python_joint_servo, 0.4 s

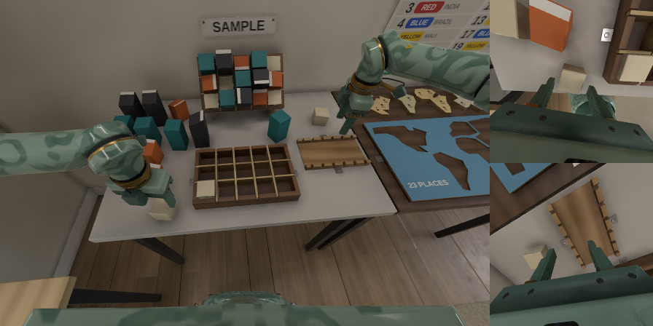R joints 99 37 -103 64 -112 92 -82, 620 -308 101, 1 0 -100, -99 16 -1, 61. L joints 89 56 -99 131 -137 97 -137, 372 216 74, 0 1 -100, -9 -100 -1, 62. Torso joints 265. Base. Camera 169 0 529, 57 0 -82, -1 -100 0
right.servo_j([1.734, 0.644, -1.797, 1.112, -1.961, 1.603, -1.430])
right.gripper.move(0.061)
left.servo_j([1.559, 0.973, -1.734, 2.284, -2.390, 1.687, -2.397])
left.gripper.move(0.062)
torso.move(0.265)
base.move(0.000, 0.000, 0.000)

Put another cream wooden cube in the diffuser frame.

right.servo_j([1.734, 0.645, -1.797, 1.113, -1.962, 1.603, -1.429])
left.servo_j([1.513, 0.961, -1.756, 2.255, -2.428, 1.644, -2.379])
